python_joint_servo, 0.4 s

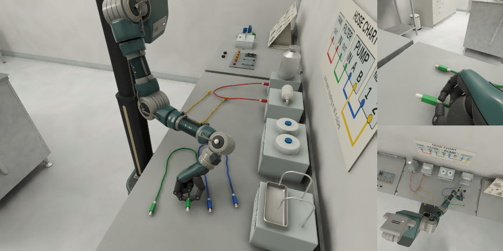R joints 17 12 20 72 -41 -105 152, 404 -506 26, 15 -54 -83, -98 -20 -5, 0, tips 17 37 106, 19 54 107, 7 45 62, -10 42 56, -22 42 50. Torso joints 853. Base. Camera 544 -885 687, -25 73 -64, 95 32 -2
arm.servo_j([0.300, 0.206, 0.347, 1.262, -0.708, -1.825, 2.646])
arm.gripper.move(0.000)
arm.move_thumb(0.017, 0.037, 0.106)
arm.move_index(0.019, 0.054, 0.107)
arm.move_middle(0.007, 0.045, 0.062)
arm.move_ring(-0.010, 0.042, 0.056)
arm.move_little(-0.022, 0.042, 0.050)
torso.move(0.853)
base.move(0.000, 0.000, 0.000)

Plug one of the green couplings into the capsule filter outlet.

arm.servo_j([0.195, 0.093, 0.177, 1.476, -0.792, -1.774, 2.602])
arm.move_thumb(0.018, 0.045, 0.101)
arm.move_index(0.020, 0.047, 0.103)
arm.move_middle(0.007, 0.045, 0.063)
arm.move_ring(-0.011, 0.044, 0.055)
